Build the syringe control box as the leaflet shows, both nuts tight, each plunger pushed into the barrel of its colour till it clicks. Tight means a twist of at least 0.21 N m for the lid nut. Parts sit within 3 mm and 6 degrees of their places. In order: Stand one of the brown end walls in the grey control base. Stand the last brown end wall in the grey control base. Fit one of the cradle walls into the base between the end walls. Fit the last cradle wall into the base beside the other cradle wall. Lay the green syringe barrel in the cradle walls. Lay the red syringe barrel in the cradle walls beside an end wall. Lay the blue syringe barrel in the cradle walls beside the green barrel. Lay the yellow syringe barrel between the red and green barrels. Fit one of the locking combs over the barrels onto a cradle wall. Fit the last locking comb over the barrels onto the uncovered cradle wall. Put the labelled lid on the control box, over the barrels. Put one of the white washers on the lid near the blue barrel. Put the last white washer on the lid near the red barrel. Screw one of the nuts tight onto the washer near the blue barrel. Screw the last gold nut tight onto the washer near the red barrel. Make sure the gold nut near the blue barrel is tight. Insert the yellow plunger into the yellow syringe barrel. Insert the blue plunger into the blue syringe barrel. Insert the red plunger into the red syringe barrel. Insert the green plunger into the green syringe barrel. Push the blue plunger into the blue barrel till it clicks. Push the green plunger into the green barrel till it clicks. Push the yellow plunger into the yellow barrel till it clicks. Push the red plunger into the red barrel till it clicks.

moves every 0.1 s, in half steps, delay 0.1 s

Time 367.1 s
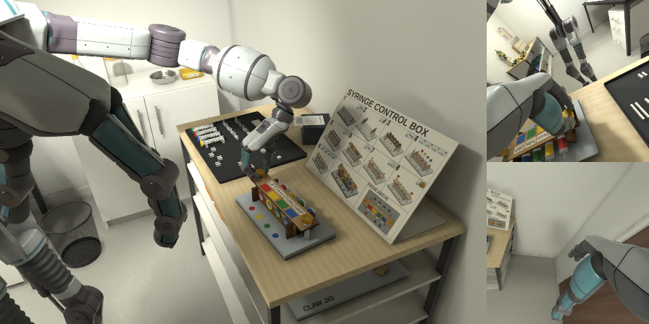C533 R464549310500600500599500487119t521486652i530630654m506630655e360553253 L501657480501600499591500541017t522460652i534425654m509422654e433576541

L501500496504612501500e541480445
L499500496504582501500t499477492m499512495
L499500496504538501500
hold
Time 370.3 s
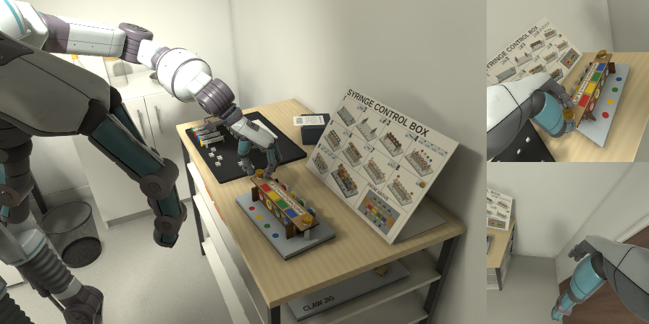C533 R464548310500600501599500487119t521486652i530630654m506630655e360553253 L500657479499600498400499508027t521466653i534419655m509418654e399580569

L503500497504390501500
L501500497504388501500e560570415
L501498497504416501500
L501498497506460500500e532518462
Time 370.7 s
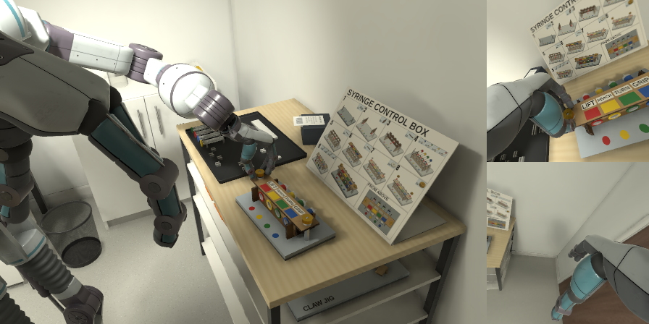C533 R464548310500600500599500487119t521486652i530630654m506630655e360553253 L501657479500600497423498437027t521466653i534419655m509418654e407594557

hold
L499500503
hold
hold
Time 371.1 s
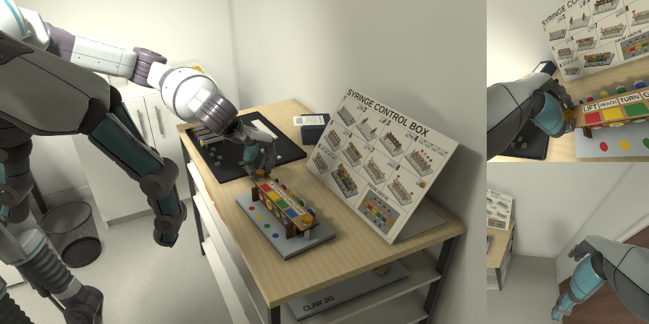C533 R464548310500600500599500487119t521486652i530630654m506630655e360553253 L500657479500600499429500430027t521466653i534419655m509418654e411597552

L502500499500498500500
hold
L503500501500500500500
hold
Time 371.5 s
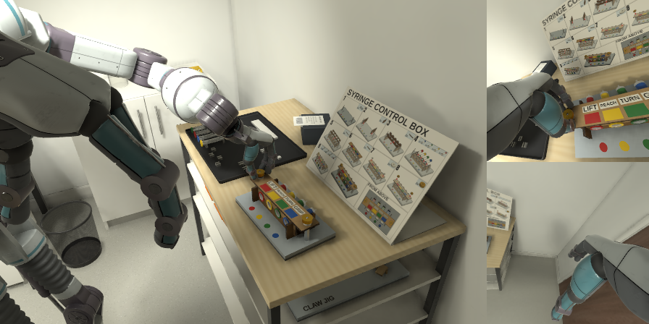C533 R464549310500600501599500487119t521486652i530630654m506630655e360553253 L501657478500600499429500429027t521466653i534419655m509418654e411597552

hold
hold
L500500500500502500500t500498500i500503500m500501500
L498500501500506500500t500495500i500506500m500504500
L498500501500512500500i500506500
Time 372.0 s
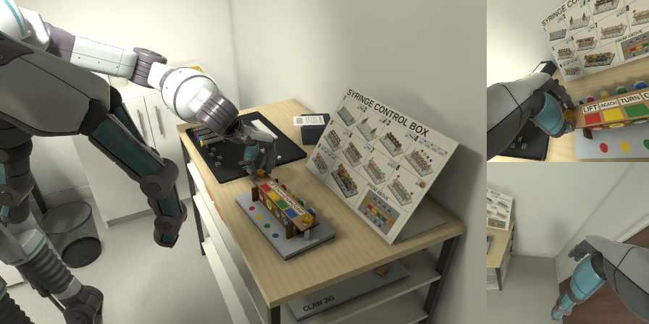C533 R464548310500600501599500487119t521486652i530630654m506630655e360553253 L501657479500600499429500430026t521465653i534419655m509419654e411597552

L498500501500522500500t500501500m500504500
L500502500500554500500t500495499i499503499m500501500
L498502501500590500500t501484495i498507497m500506497e455440569
L497500503497606499500t502474492i498512496m500510496
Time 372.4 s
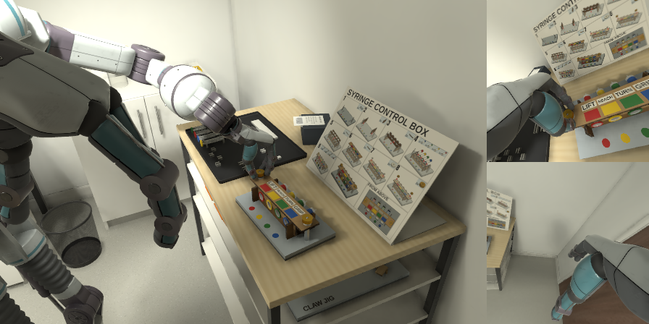C533 R464549310500600501599500487119t521486652i530630654m506630655e360553253 L501657478500600500416500446020t522464653i534424655m509422655e408593556

L497500505496604499500t502473491i498512496m500511495
L499500504496592499500i498513496
L501500504497578499500
L501500504497570499500t501477492e494456521
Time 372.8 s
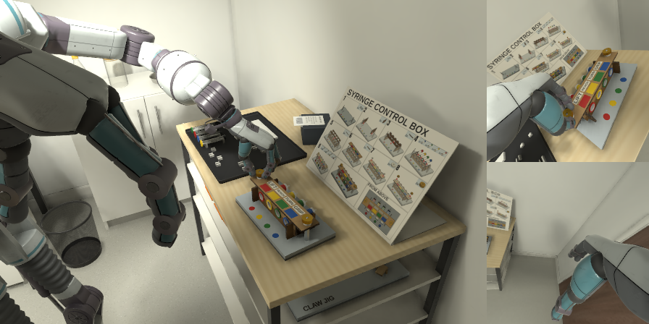C533 R463548310500600501599500487119t521486652i530630654m506630655e359553253 L500657479499600501401499515016t523460653i534425654m509422654e400581568

L501500504498566501500t501478492i498511496m499510496e507454515
L501500504496560501500t500479493e517450507
L503500503496558501500t500480493m499509496e523452501
L504500505498556501500i498510497
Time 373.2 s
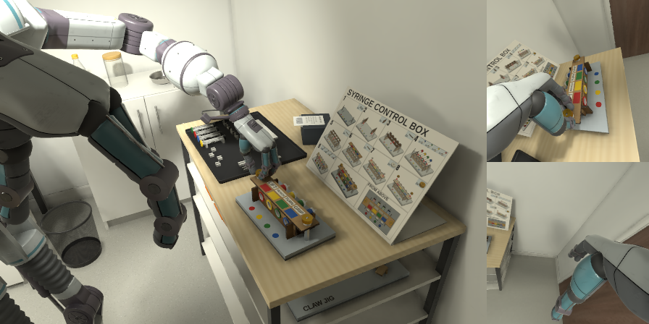C533 R464549310500600501599500487119t521486652i530630654m506630655e360554253 L500657479499600501420499559016t522460653i534426654m509422654e401572571

L505500503500556500500
L505500503500558500500
L505500503498560501500e529510478
L505500503498562501500
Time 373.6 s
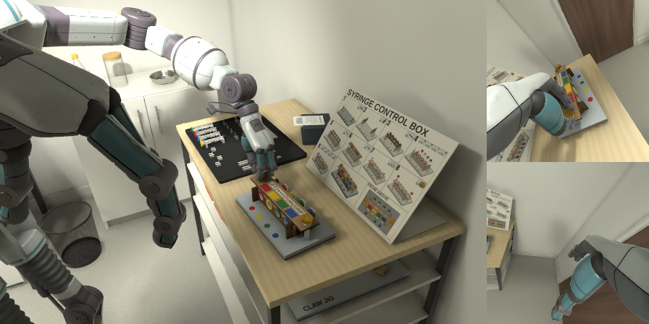C533 R464548310500600500599500487119t521486652i530630654m506630655e360553253 L500657479500600501450499587016t522461653i534425655m508422654e406569569

L504498501501572502500
L506500500501584502500
L506500500501596502500e571522435
L506500498500604500500
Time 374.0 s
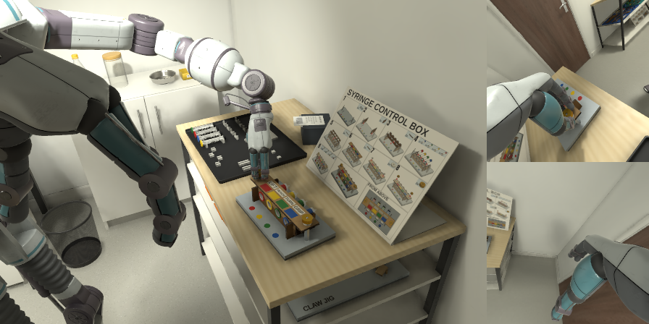C533 R464548310500600500599500487119t521486652i530630654m506630655e360553253 L500657480500600500500500600016t523460653i534425655m508422654e414573562

L507500496502610499500
L507500496503614501500t499479493i498511496m500510496e585502405
L504500494504614501500e579492407
L504500494504614501500
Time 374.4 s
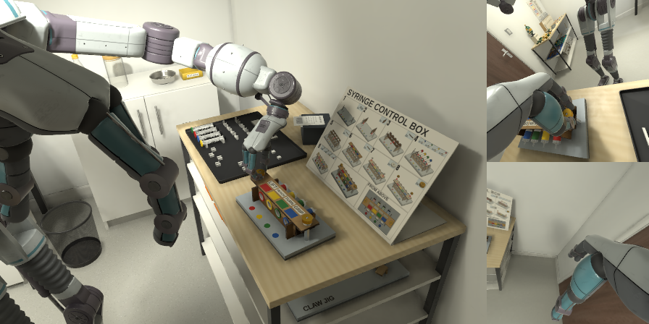C533 R464548310500600500599500487119t521486652i530630654m506630655e360554253 L501657480501600499570500571016t522460653i534425655m509422654e429576546

L502500493504614501500e556488427
L502500493504614501500
L502498493504592501500
L500498494503550501500
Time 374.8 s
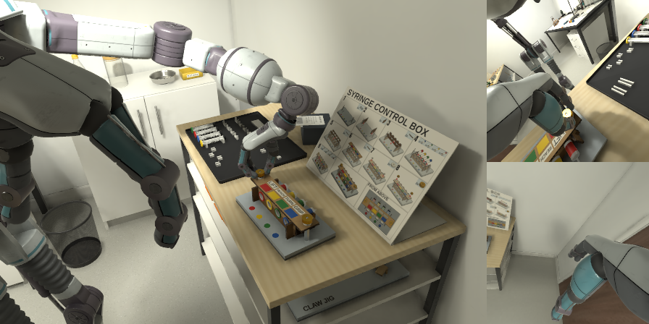C533 R464549310500600500599500487119t521486652i530630654m506630655e360554253 L501657480501600499600499497016t522460653i534425654m509422654e440573532

hold
hold
hold
L500500494502498499500t500488497i499506498m500506498
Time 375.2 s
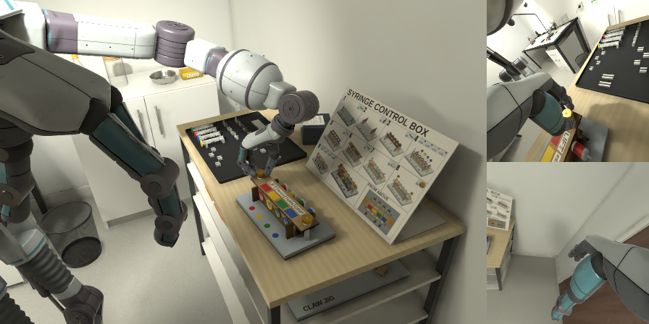C533 R464548310500600500599500487119t521486652i530630654m506630655e360553253 L501657480500600500597500476016t522460653i534425654m509422654e442573530

L501500496502494499500t500499500i500501500m500501500
L501500496500490500500t500501500i500499500m500499500e500496500
L501500497498480501500e497498505
L501500497498444501500t500501500i500499500
